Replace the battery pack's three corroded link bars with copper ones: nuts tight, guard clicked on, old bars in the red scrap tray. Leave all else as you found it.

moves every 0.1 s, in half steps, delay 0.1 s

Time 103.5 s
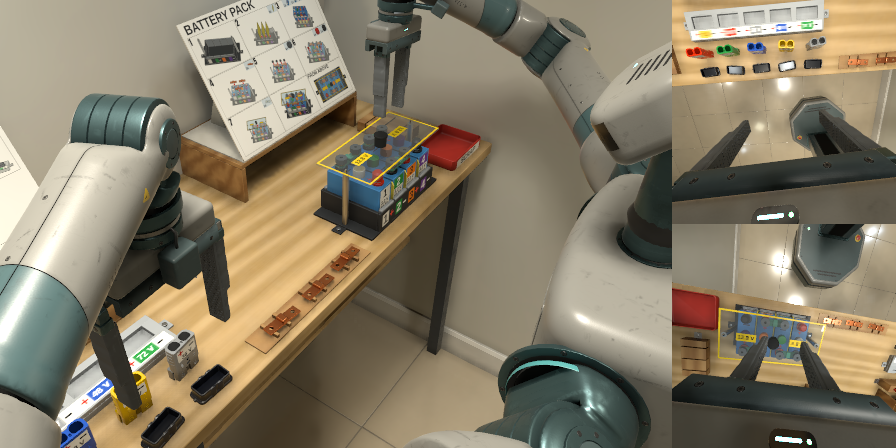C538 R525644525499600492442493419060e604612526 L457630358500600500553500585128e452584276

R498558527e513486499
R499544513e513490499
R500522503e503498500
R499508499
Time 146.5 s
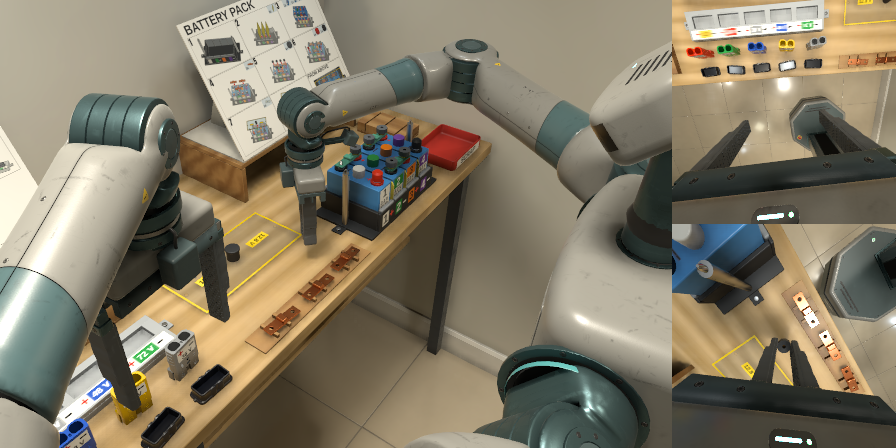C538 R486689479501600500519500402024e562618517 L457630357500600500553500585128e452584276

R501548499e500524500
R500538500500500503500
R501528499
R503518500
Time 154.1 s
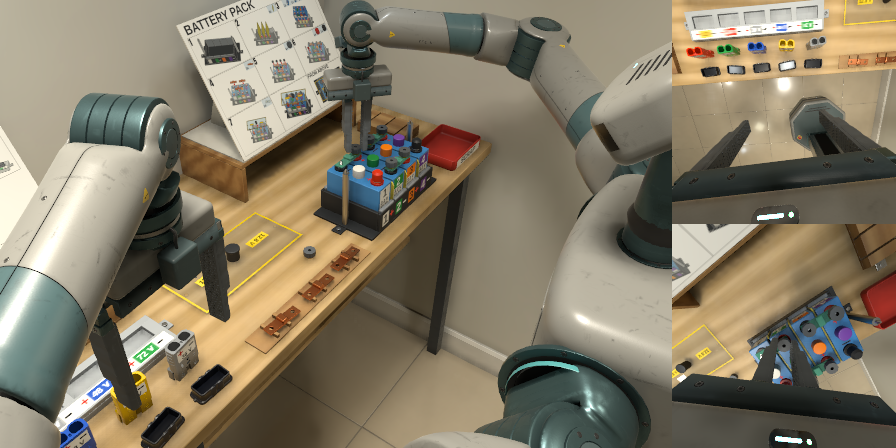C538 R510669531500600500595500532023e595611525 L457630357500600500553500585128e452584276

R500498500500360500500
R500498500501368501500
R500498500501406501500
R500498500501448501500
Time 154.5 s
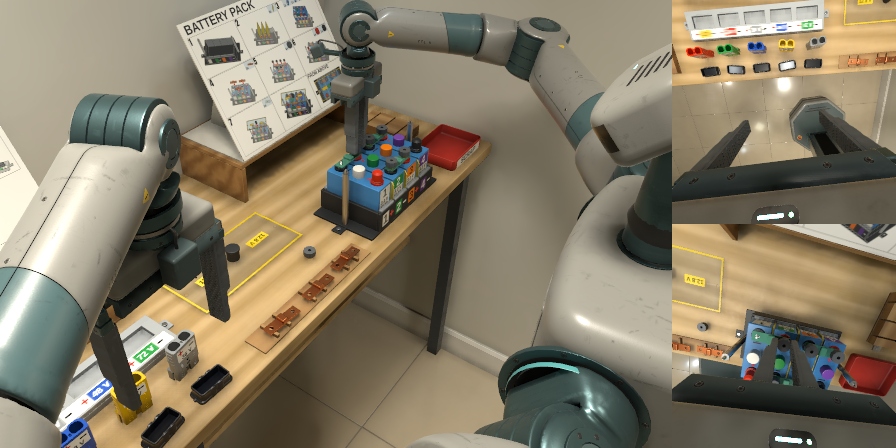C538 R510669531500600500543500590023e595611525 L457630357500600500553500585128e452584276

hold
hold
hold
hold
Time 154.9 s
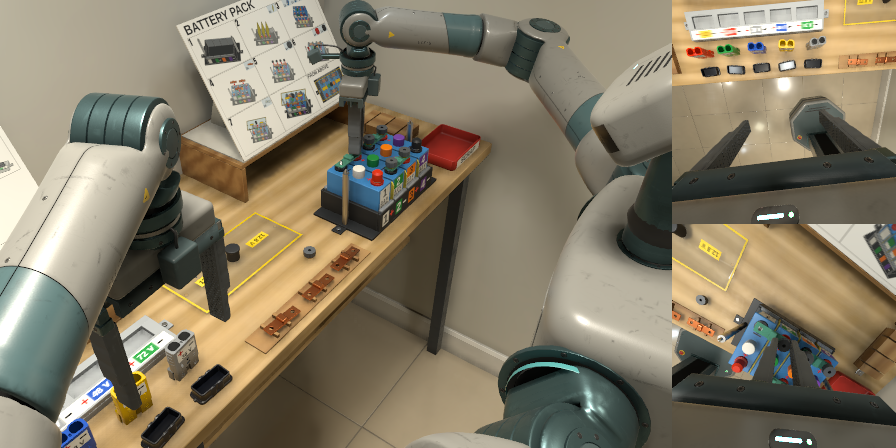C538 R510669531500600500521500598023e595612525 L457630358500600500553500585128e452584276

R500500500500506500510
R500500500500518500508
R501500499500556500500
R501498499500596500500
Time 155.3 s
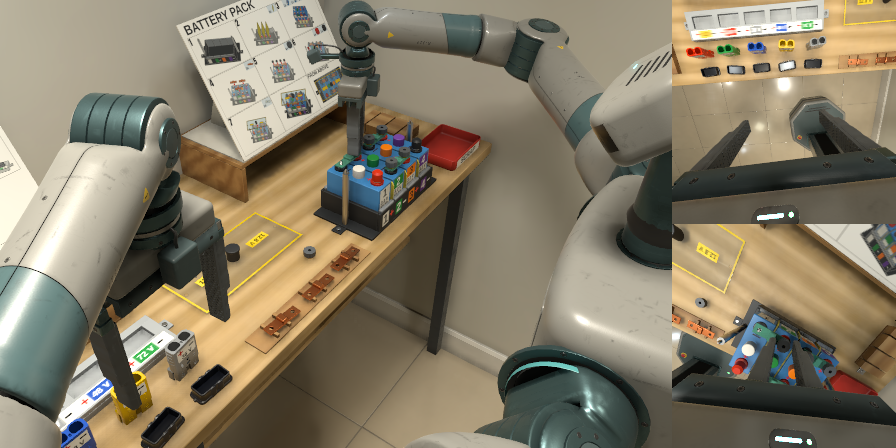C538 R510669531500600500527500596031e595612525 L457630358500600500553500585128e452584276

R503498497501626501500
R501498499501638501500e494496500
R501498499500640500500
R501498499500642500500
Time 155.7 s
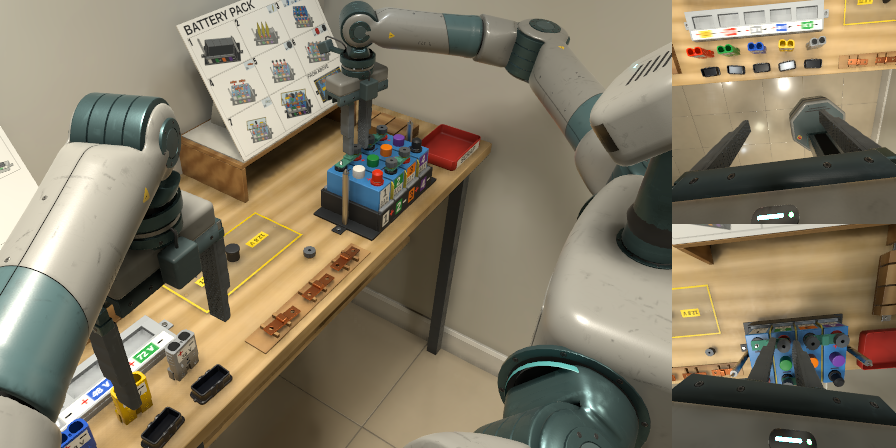C538 R510669531500600500582500557031e595612525 L457630358500600500553500585128e452584276

R501498499500642500500e493494499
R501498499500642500500
R501496499500642500500
R500496497500642500500
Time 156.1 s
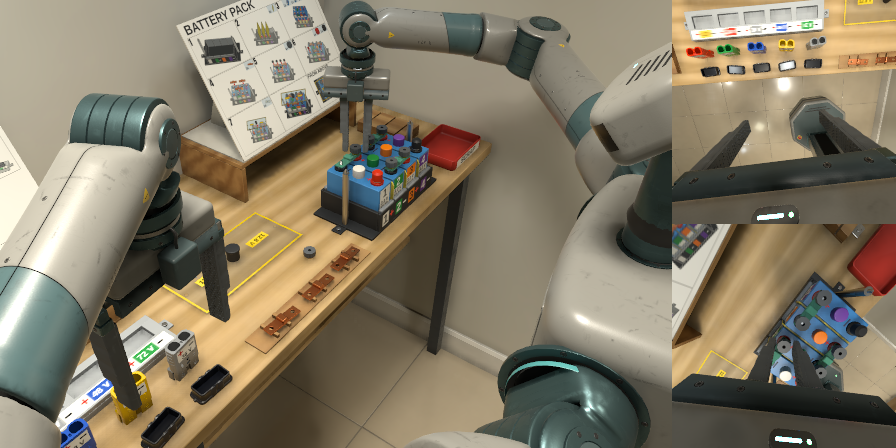C538 R510669531500600500598500478031e595611525 L457630358500600500553500585128e452584276

R503498497500644500500e496492499
R501498499500644500500
R501498499500642500500
R501498499501642499500
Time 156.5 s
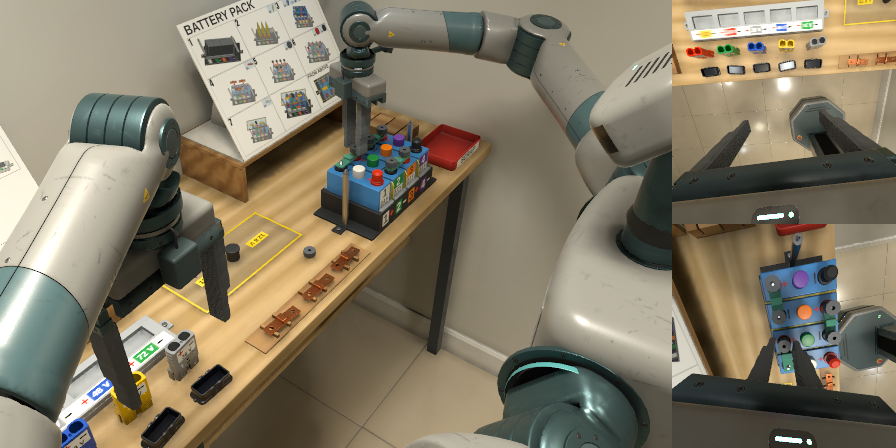C538 R510669531500600500550500413031e595610525 L457630358500600500553500585128e452584276

R501498499501642499500
R501498499501642499500
R501498499500642500500e499490499
R501498499500642500500
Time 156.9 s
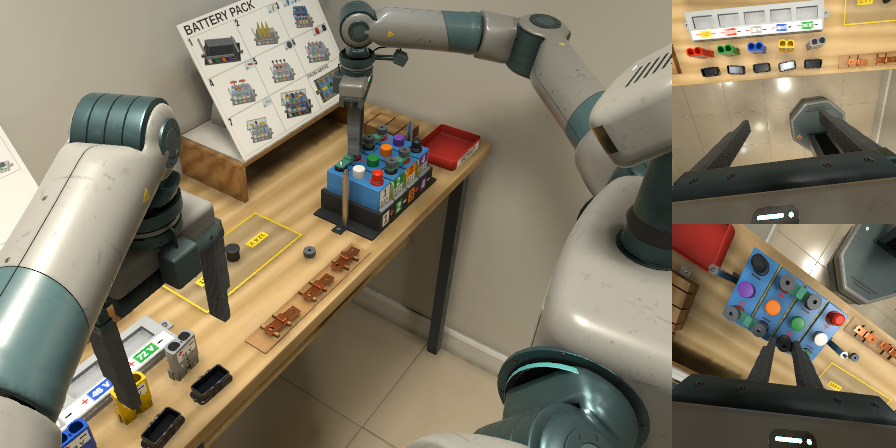C538 R510669531500600500470500404031e595610525 L457630358500600500553500585128e452584276

R501498499500642500500
R501498499501642499500
R501498499501644499500
R501498499501644499500
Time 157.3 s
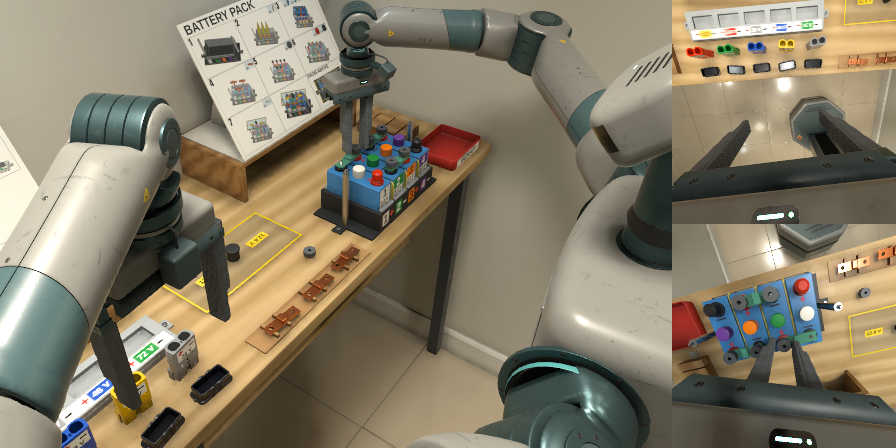C538 R510669531500600500410500457031e595608525 L457630358500600500553500585128e452584276

R503498497501642501500
R503498497501636501500e497494500
R501498499500600500500
R501496499500560500469
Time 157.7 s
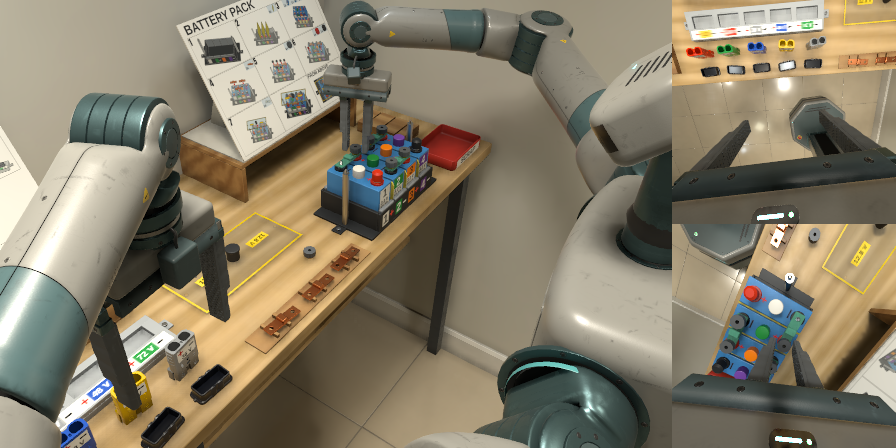C538 R510669531500600500406500535031e596608525 L457630358500600500553500585128e452584276

R501498499500522500500
R501498499500494500500
R501498499500448500500
R501498499500404500500
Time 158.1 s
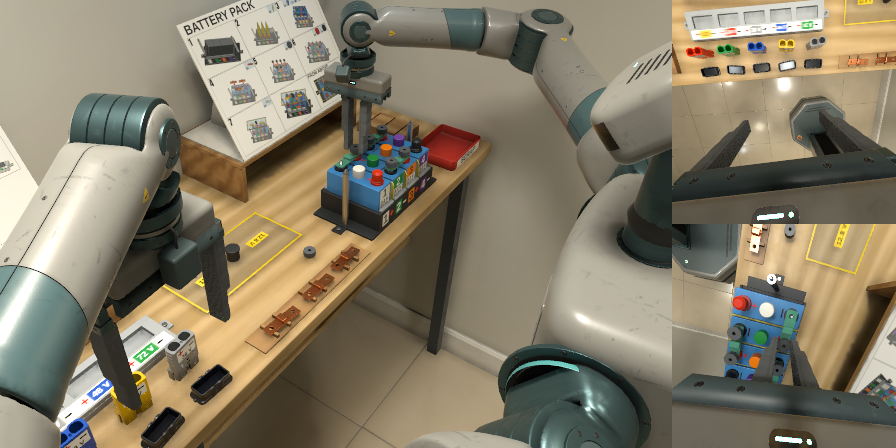C538 R510669531500600500412500547024e596607525 L457630358500600500553500585128e452584276

R501498499500372500500
R501498499500360500500e493500499
R501498499500358500500
R501498499500356500500
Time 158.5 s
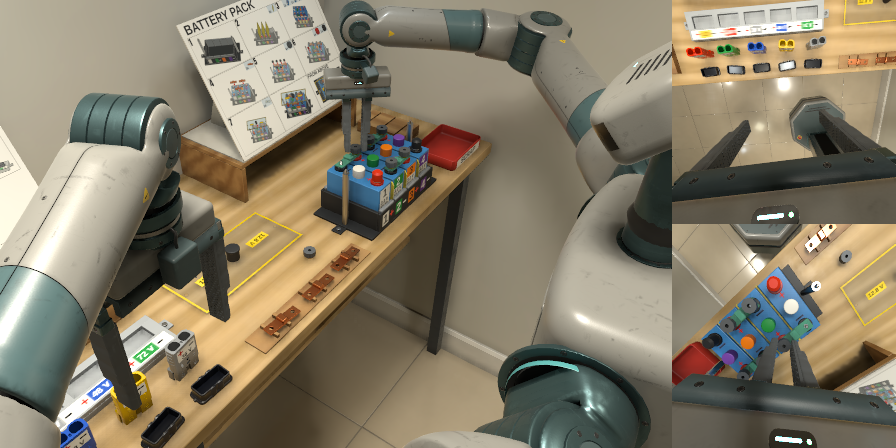C538 R510669531500600500402500479024e595608525 L457630358500600500553500585128e452584276

R501498499500356500500
R501498499499356501500
R501498499499356501500
R501498499499356501500e494502500
